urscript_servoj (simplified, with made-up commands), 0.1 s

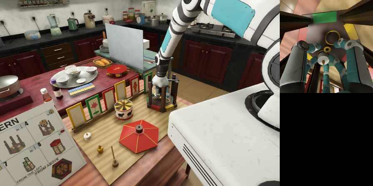R joints 5 67 78 4 32 -106, 672 -47 65, 4 3 -100, -14 99 2, 43, tips 0 -39 147, 44 -15 147, 7 11 149, -22 30 147, -32 -11 147. Torso joints 863. Base. Camera -47 360 642, 77 -29 -56, -38 -93 -3
servoj([0.0907, 1.1770, 1.3639, 0.0629, 0.5596, -1.8491])
rq_move(185)
set_thumb([0.000, -0.039, 0.147])
set_index([0.044, -0.015, 0.147])
set_middle([0.007, 0.011, 0.149])
set_ring([-0.022, 0.030, 0.147])
set_little([-0.032, -0.011, 0.147])
set_torso([0.863])
set_base([0.000, 0.000, 0.0000])

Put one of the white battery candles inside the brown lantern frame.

servoj([0.0891, 1.1936, 1.3529, 0.0635, 0.5530, -1.8481])
rq_move(190)
set_middle([0.004, 0.008, 0.147])
set_ring([-0.022, 0.029, 0.147])
set_little([-0.028, -0.009, 0.146])
